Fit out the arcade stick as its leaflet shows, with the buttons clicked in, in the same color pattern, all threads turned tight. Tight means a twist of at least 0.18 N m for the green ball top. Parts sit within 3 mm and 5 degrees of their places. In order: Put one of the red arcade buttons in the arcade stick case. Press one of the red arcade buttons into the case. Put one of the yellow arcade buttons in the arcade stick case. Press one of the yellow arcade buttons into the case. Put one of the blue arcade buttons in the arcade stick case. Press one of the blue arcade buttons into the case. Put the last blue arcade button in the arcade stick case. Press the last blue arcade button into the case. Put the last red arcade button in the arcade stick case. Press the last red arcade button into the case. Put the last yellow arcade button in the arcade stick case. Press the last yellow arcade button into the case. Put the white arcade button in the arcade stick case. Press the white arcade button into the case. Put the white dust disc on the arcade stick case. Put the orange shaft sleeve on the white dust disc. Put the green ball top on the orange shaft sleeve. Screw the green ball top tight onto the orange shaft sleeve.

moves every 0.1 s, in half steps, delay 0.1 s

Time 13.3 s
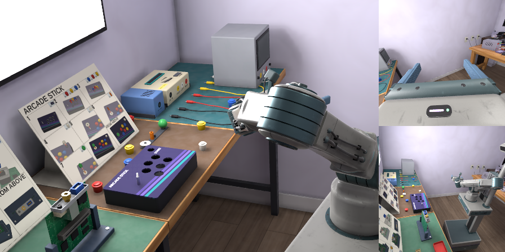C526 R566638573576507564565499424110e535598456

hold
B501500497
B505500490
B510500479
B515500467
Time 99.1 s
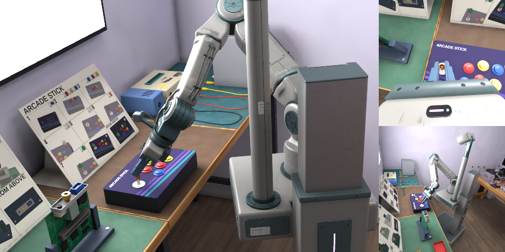C526 R444693583438578509514500599013e523597637

R500512500
R500510500e494514510
R502510499
R500510500
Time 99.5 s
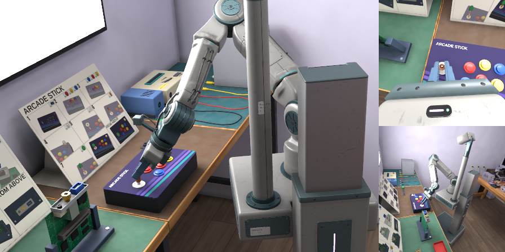C526 R444695583438578509514500599013e521599637

R500512500
R500510500500500500511
hold
hold
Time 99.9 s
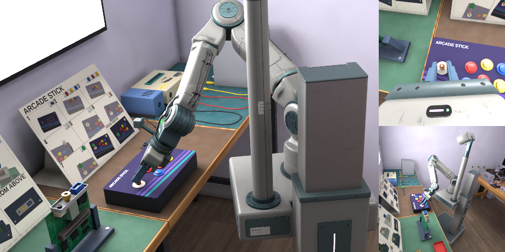C526 R444697583438578509514500599024e520602638

hold
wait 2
R502476499
R501450502
R502420513499502498500e558438481
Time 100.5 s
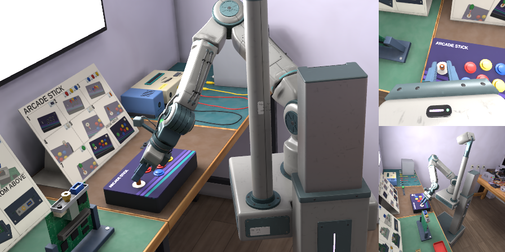C526 R444694583438578509514500599024e521600638

R502408528497504495529e577432481
R506416564497510490500e588440489
R510440595498514486500e584464504
R511476621496516482500e566496526
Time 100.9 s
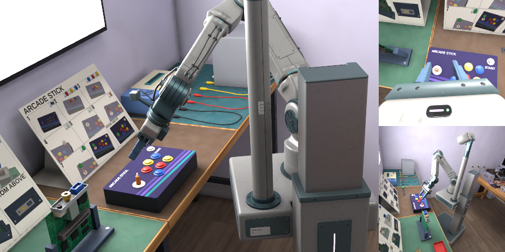C526 R445677594444582512520500598053e539586635

R511506630495518480500e546520540
R513522634494520478500e531532547
R514524631494520478500e524538546
R514524631492518479500
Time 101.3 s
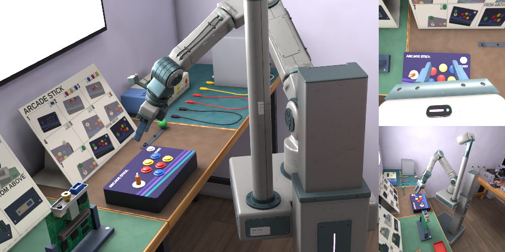C526 R447678617456589514531500595053e546590641

R514526631493518481500
R514524631493520481500
R515524628492520479500e503548539
R515524628490520480500e498554538
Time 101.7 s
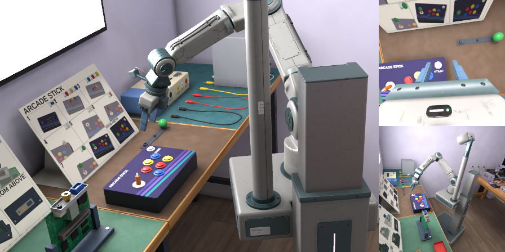C526 R450684647473595514545500589053e549601652

R513524629490518483500e492556535
R512522627490518483500e484554527
R512522627491518482500e474556524
R512522627490520483500e463558520
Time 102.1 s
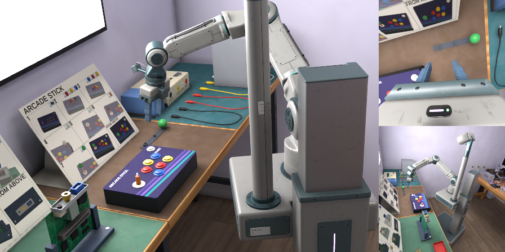C526 R452688670485598509554501584053e548609657

R513522625490520483500e455562517
R511524615490518485500
R510530599491514486500
R505536566494510492500
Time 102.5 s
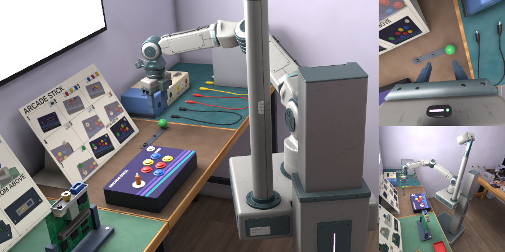C526 R455693694497600502565500576053e539622660

R504538536
R502530513501502497500
R500518504
R497508499
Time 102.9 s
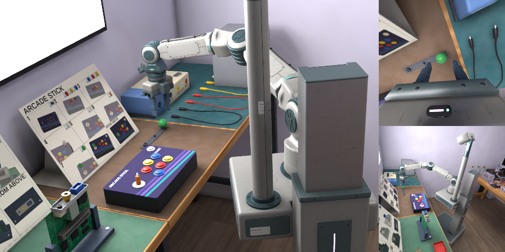C526 R455700701500600500567500574053e533630661

hold
hold
hold
R502518499
R503538496
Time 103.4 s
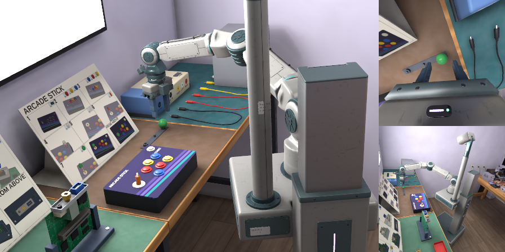C526 R455701701500600500567500574053e533631661

R503550496
R501544497
R500536500
R500530500
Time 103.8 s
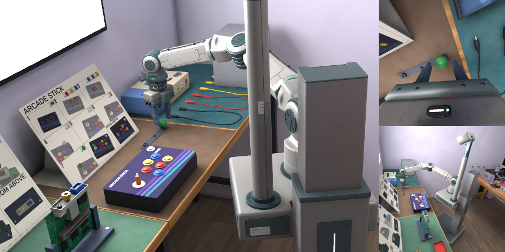C526 R456710701500600500567500574053e533635662

R500518500
R500506500501500502476
R500500500
R500502500
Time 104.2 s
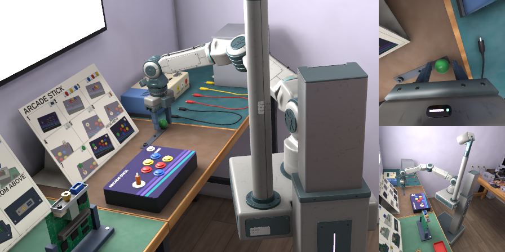C526 R455713701500600500567500574053e533636662

hold
hold
hold
hold
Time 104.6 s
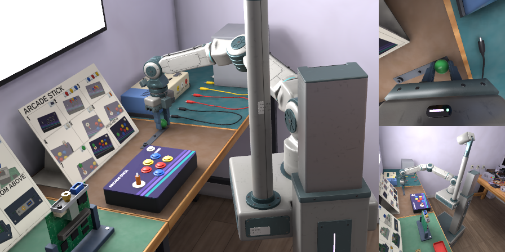C526 R455713701500600500568500574033e533636662

hold
R500498500500500500496
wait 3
R501476497e507494501
R501450493500498500500
R499426470500494500500
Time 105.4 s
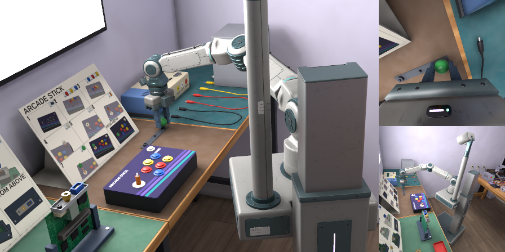C526 R455709700500600500567500574033e534634662

R496420440499488498500
R492436404499482498500
R489458379498476501500e521446488
R489476366498474501500e515456489
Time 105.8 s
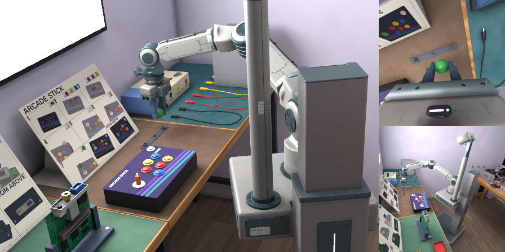C526 R454697686500600501560499580033e536624660

R488478364497474499500e507462486
R488478364497472499500
R487478362500472500500
R487480362500472500500
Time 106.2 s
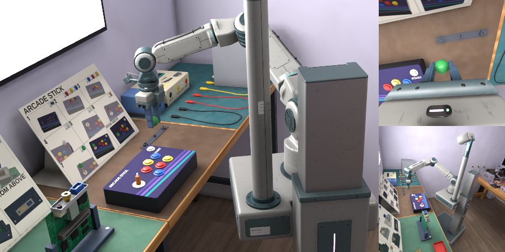C526 R452692659500600500543500590033e538615657

R487478362498474501500e477474475
R488478364497474499500e471480476
R489478366497474499500e465480473
R488478364500472500500e457478465
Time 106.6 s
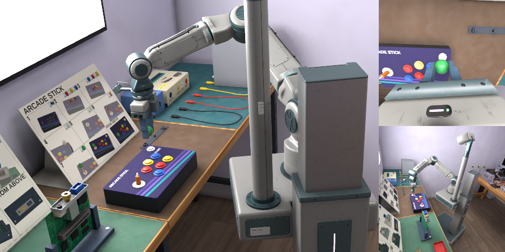C526 R449687628500600500524500597033e532608650

R487480362500472500500e453482463
R488478364500474500500e449486458
R489478366497474499500
R490486372498474501500
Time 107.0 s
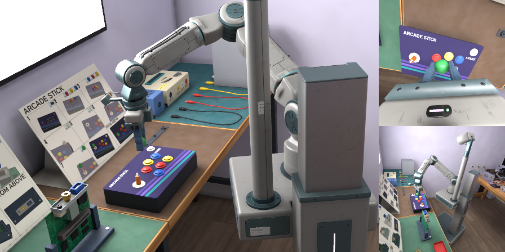C526 R447683604500600501507499600033e525605644

R489496385500478500500
R492516419500484500500
R496532455
R499534485498496501500
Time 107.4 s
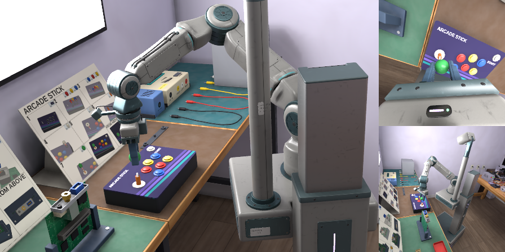C526 R445684583500600501493499600033e514604635

R500522496
hold
R501502502
hold
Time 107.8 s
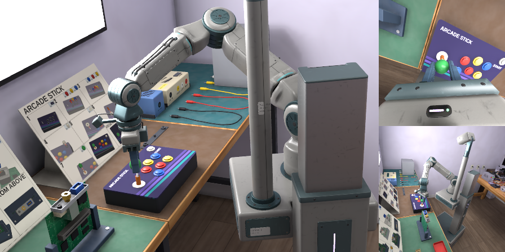C526 R445688582500600500492500600033e512606635

R500500500
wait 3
R501502502
R501506502
R501508502
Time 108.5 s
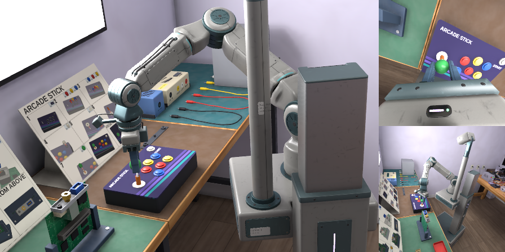C526 R445689582500600500492500600033e512606635

R502510499
R502510499e495510504
R500510500
R500510500
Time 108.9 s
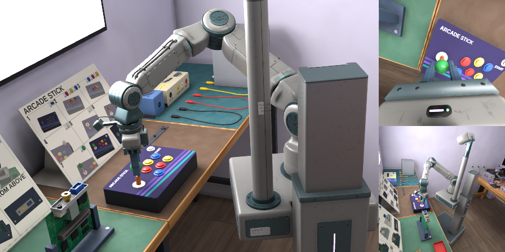C526 R446691582500600500492500600033e511607636

R500510500
R502510499
R500510500
R500510500
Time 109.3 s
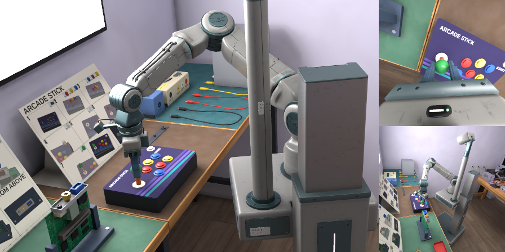C526 R446693583500600500492500600033e511608636

R500500500
hold
hold
hold
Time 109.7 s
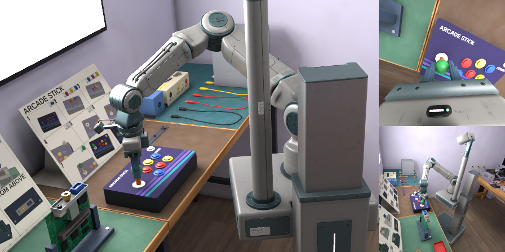C526 R446693583500600500492500600033e511609636

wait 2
R499500498500550500500
R499500498500598500500
R499500498500624500500
R499500498501626502500e504460467
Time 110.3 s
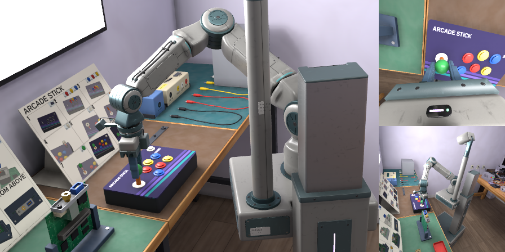C526 R446693582500600500524500597033e511605634

R499498498501628502500
R498498501501626502500
R498498501501626502500
R498498501501626502500
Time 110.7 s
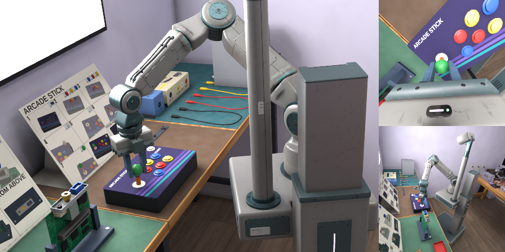C526 R445693582500600500590500543033e512597626

R498498501501628502500
R498498501501628502500e504470458
R498498501501626502500
R498498501501626502500
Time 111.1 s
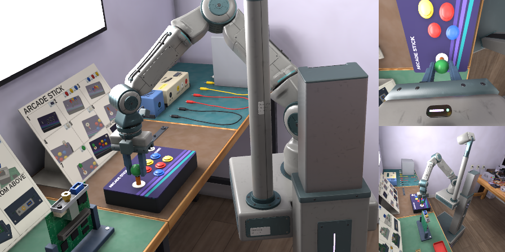C526 R445693582500600500590499457033e512590617

R499498503501626502500
R499496503501626502500
R499496503503626501500
R499496503503626501500
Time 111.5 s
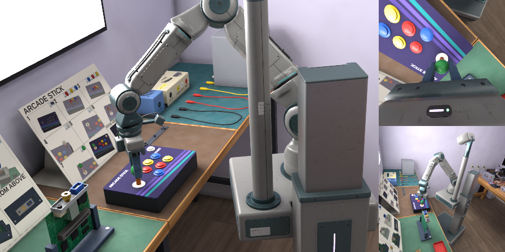C526 R445694582500600499513499401033e513583606

R499496503503626501500
R499496503501626502500
R501496502501626502500
R501496502500626500500e501488464
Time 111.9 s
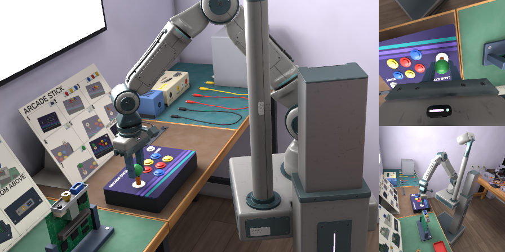C526 R445694582500600500440500420033e513581599

R501496502500628500500
R501496502501628502500
R500496500501626502500
R500496500501618502510
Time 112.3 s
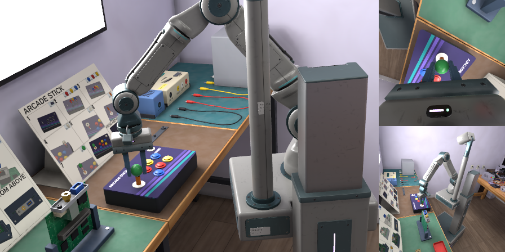C526 R445694583500600500400500497033e513579591

R498496501501578502500
hold
hold
R502500499500492500500
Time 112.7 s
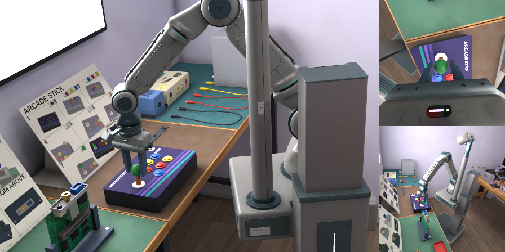C526 R445693583500600500414500551043e513578586

R502500499500450500500
R502500499500404500500
R501502502499378498500
R500500500501374497500e499510545
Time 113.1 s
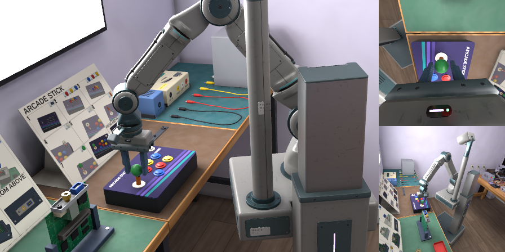C526 R445693583500600500402500521043e513578589

R500500500502374499500
R502500499500374500500
R502500499499374498500
R500500500499374498500
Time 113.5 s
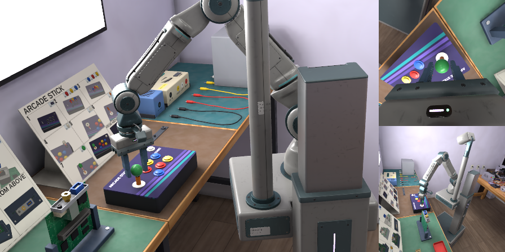C526 R445693582500600500429500429043e513581599

R500502500499374498500
R500502500500374500500
R502502499500372500500
R502500499502372499500e499524549
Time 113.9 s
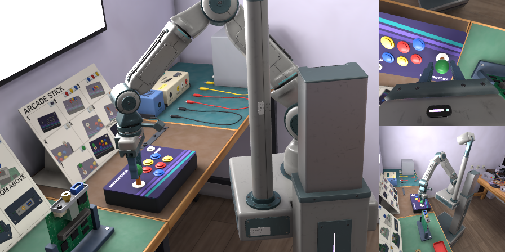C526 R445693582500600500510500401043e513584608

R500500500501374497500
R500500500499374498500
R500500500499374498500
R502500499500374500500
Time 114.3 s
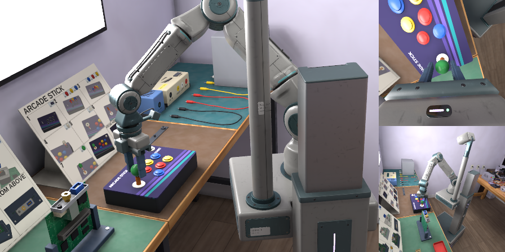C526 R445693582500600500584500446043e513590618

R500502500500374500500
R502502499500374500500e496540546
R500500500499374498500
R500500500499374498500
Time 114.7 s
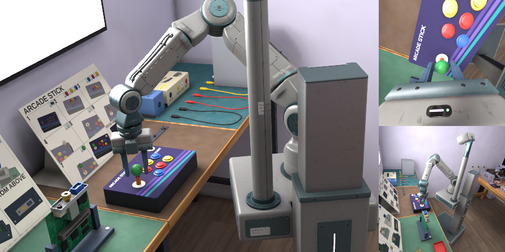C526 R445693582500600500598500520043e512595624

R500500500500374500500
R501502497500372500500
R502500499500372500500e492544535
R499500498499374498500
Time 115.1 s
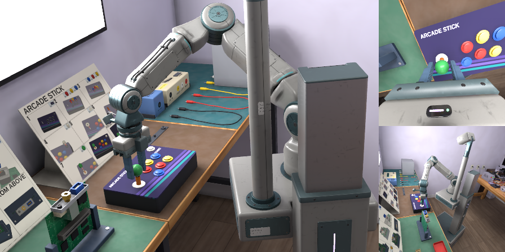C526 R445693582500600500546500589043e511603632

R500500500499374498500
R500502500500382500500e494542525
R502500499500422500500
R502500499
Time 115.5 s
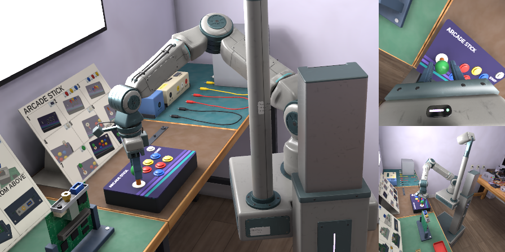C526 R445693582500600500462500592043e510612638

hold
R500500500500500500500
hold
hold
R500500500500500500484
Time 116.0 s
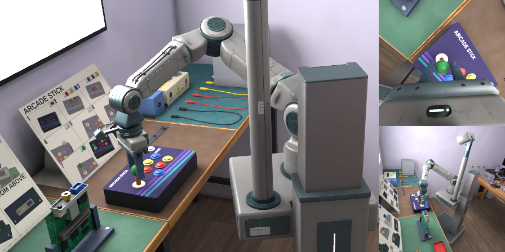C526 R445693582500600500449500586043e510613639

hold
hold
hold
R502500499500528500493
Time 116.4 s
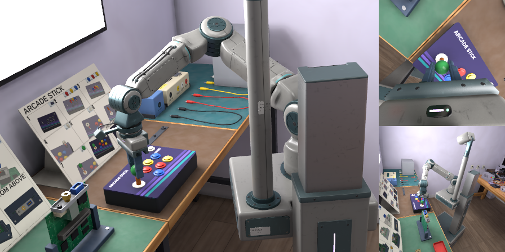C526 R445693582500600500449500586033e510613639

R502500499500574500500
R502500499501610502500e505464478
R502500499501624502500
R502500499500626500500
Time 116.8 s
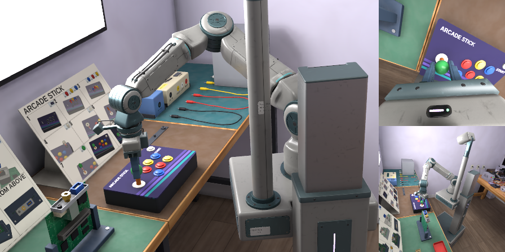C526 R445693583500600500512500599033e511607635

R502500499500626500500
R502500499501626502500e506460466
R500500500501626502500
R500498500500626500500
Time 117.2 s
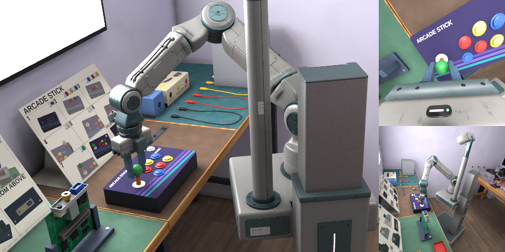C526 R445694583500600500578500563033e511600630

R500498500500626500500
R500498500501626502500
R500498500501626502500
R500498500501626502500e502468457
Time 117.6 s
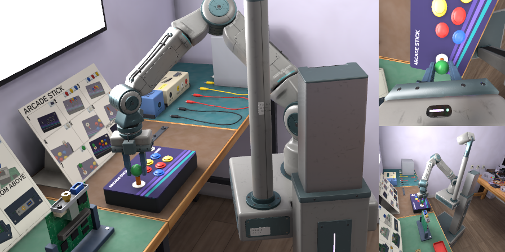C526 R445694582500600500598500479033e512593621

R500498500501626502500
R498498501501626502500
R498498501501626502500
R498498501503626501500
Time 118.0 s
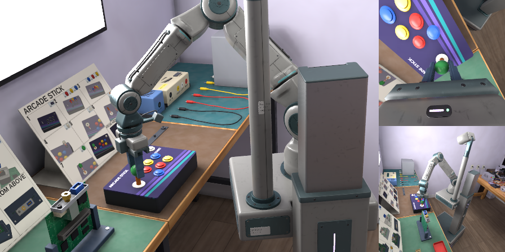C526 R446694582501600499546499411033e512587613

R498498501503626501500
R498496501503626501500
R498496501503626501500
R498496501503626501500e502486459
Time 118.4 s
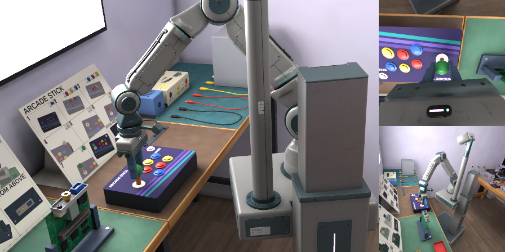C526 R446694582501600499460499408033e513582603

R498496501503626501500
R498496501503626501500
R498496501501626502500
R498496501501626502500
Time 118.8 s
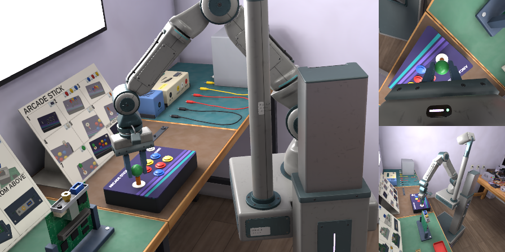C526 R445694582500600500404500472033e513580595

R499496503501626502500
R499496503501600502510
R499496503501552502500
hold
